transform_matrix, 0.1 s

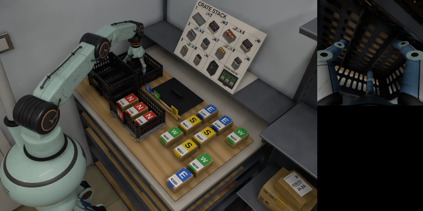R 625 305 38, 0 0 -100, -1 100 0, 115, tips 0 -65 147, 57 33 147, -57 33 147. Base. Camera -105 -831 1091, 43 55 -71, 79 -62 0
matrix: -1.000 -0.008 -0.003 0.625 -0.008 1.000 0.000 0.305 0.003 0.000 -1.000 0.038; gripper: 0.115; thumb: 0.000 -0.065 0.147; index: 0.057 0.033 0.147; middle: -0.057 0.033 0.147
base: 0.000 0.000 0.000

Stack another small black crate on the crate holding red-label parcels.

matrix: -1.000 -0.008 -0.002 0.625 -0.008 1.000 0.000 0.305 0.002 0.000 -1.000 0.039; gripper: 0.093; thumb: 0.000 -0.052 0.147; index: 0.048 0.027 0.147; middle: -0.046 0.027 0.147
